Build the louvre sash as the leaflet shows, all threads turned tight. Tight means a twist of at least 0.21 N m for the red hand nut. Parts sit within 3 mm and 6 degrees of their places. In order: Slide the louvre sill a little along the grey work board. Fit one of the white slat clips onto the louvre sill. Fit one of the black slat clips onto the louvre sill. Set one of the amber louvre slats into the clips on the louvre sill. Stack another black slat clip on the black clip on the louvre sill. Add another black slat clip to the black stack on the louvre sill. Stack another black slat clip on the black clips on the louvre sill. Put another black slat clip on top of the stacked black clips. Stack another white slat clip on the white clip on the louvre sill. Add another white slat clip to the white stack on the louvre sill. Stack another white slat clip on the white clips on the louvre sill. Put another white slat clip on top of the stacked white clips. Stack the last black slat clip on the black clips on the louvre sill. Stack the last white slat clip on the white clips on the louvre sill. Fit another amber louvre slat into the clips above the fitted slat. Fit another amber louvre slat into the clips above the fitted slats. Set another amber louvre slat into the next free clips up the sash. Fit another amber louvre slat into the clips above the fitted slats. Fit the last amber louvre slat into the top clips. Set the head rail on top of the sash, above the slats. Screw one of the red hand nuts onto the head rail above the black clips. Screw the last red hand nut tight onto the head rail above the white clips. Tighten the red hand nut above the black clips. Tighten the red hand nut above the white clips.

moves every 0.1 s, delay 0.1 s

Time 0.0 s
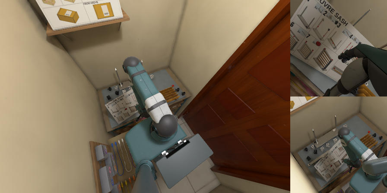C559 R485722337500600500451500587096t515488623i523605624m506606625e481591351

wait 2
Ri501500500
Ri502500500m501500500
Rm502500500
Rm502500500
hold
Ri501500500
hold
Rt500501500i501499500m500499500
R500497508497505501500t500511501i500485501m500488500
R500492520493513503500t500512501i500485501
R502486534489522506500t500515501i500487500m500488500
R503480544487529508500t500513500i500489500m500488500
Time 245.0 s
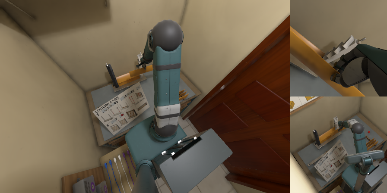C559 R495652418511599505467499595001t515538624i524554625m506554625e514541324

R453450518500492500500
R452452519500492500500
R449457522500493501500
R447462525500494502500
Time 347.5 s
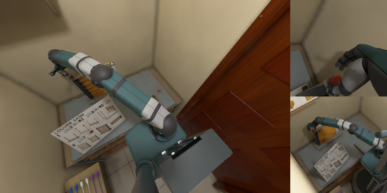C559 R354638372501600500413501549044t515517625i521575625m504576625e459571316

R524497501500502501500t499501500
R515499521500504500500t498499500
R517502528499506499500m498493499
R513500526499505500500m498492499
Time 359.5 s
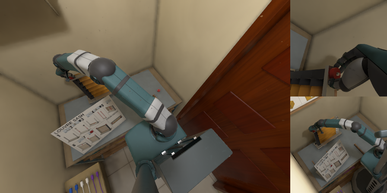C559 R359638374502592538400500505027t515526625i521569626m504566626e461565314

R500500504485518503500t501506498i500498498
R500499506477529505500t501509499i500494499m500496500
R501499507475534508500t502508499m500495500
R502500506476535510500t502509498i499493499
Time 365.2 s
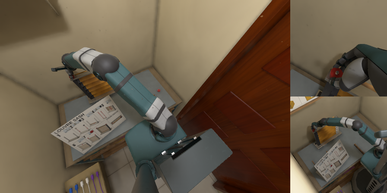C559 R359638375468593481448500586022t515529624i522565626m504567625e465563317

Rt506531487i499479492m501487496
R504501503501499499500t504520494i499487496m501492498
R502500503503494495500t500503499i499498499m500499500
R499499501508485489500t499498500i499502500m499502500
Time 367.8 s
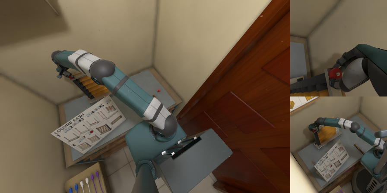C559 R359638374504599511407500537025t513527624i522566625m504567625e460569317

Rt505512497i499493498
Rt504513497i499491498m500497499
R500500501500500500500t504514496i499490497m500497499
hold
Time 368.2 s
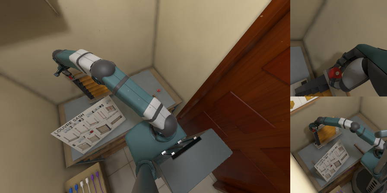C559 R359638375502600503412500548024t513528624i522567625m504565624e460570318

Rt505516496i499489497m500496499
R501500501499501501500
R501500502495508503500t505518495i499487497
R502500503491515506500t505519494i499487496m501496498
R503500504489519508500
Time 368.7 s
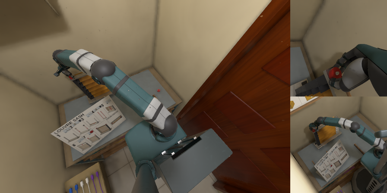C559 R359638375499600499416500554023t513528624i522566626m504565624e460569318

R503500504489520510500t507521493i498486495m501495498
R504501503489520511500
R504501503490519511500t510523493i498485495m500494498
R503501503493512507500t512523493i498484495m500493498
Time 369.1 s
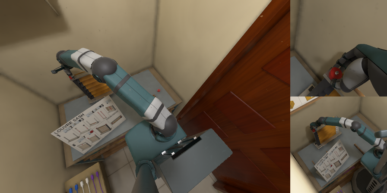C559 R359638375485598487431499573022t509529623i522566625m505565624e462567318

Rt513524492m500492497
Rt514525491i498482494
hold
R502500502500500500500t512520494i499486495m500493498
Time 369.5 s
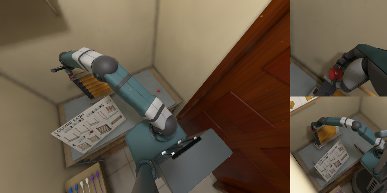C559 R359638375478596483439500579021t509529623i521566626m505565624e463565317

R501500502503495497500t504507499i500495499m500498500
R499500501505490493500t500499500i500501500m500501500
R498500500506488493500t499497500i499503500m500503500
R498500500505490494500t499495500i499505500m500505500
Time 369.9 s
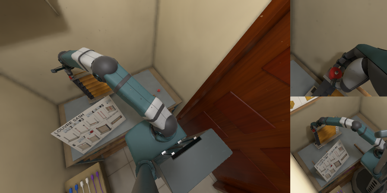C559 R359638375484598486433500574023t510528624i522567626m504566624e462566318

R499499499503494497500t502490500i499509499m500510500
R499499499502497499500t505491501i500507500m500507501
Rt505494501i500504500
R500500500500500500500t503499500
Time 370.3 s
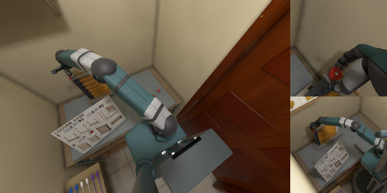C559 R359638375491599490426500567040t511520624i521575625m504574624e461568318

Rt502500500
hold
R501497500t501500500
R502485501
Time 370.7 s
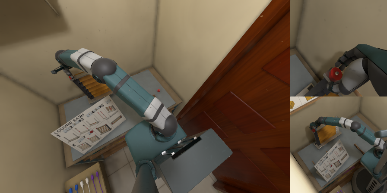C559 R359638375491599490426500567043t515518624i521576626m504575625e461568318

R505474501t500498500i500502500m500502500
R517476501500501500500
R531487500501502500500
R547500500501503500500
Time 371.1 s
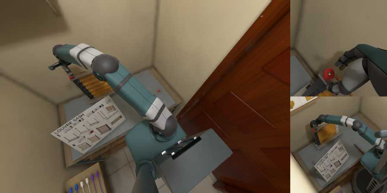C559 R363630375491599490427500568046t515517624i521577626m504577625e464564317

R560509501502503500500
R567515501502504499500
R568518501502505499500
R567521503501506499500
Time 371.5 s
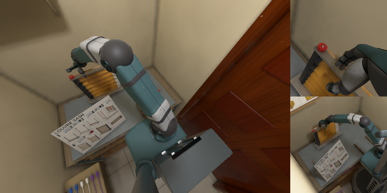C559 R387634375490599494430497572046t515516624i521577626m504577625e478549312

R567523504501506498500
R566525506501507498500
R565527507501508498500
R564529508500508498500
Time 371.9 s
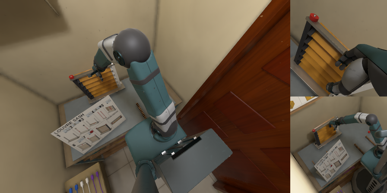C559 R414644377490599497437496578046t515516624i521577626m504577625e490540309

R564530508500509498500
R564531509500509498500
R564531510500510498500
R563531510500510498500
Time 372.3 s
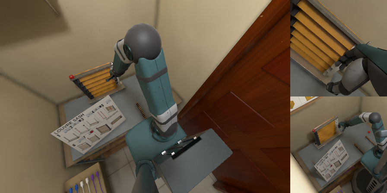C559 R440656380492600498448497585046t515516624i521577626m504577625e497539311

R563532511501511498500
R564533511501512498500
R564533511500512498500
R563533511500513498500
